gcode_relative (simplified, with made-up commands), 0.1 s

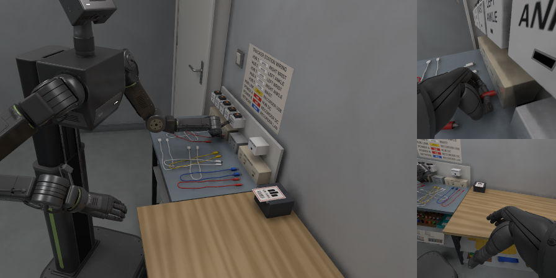R 275 -323 197, -14 51 -85, 97 26 0, 81, tips 13 -10 103, 18 89 104, 3 90 105, -11 90 102, -24 88 86. L 485 553 15, 44 32 -84, 59 -81 0, 0, tips 13 -30 90, 15 -47 92, 5 -38 52, -9 -36 47, -18 -35 43. Base. Camera 646 -936 843, -13 86 -49, 97 21 10

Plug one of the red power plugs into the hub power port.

T1 G91 G1 X-0.3 Y-0.2 Z0.0
T2 G91 G1 X2.8 Y1.4 Z0.4 A1.1 B-1.5 C1.3 S0.3
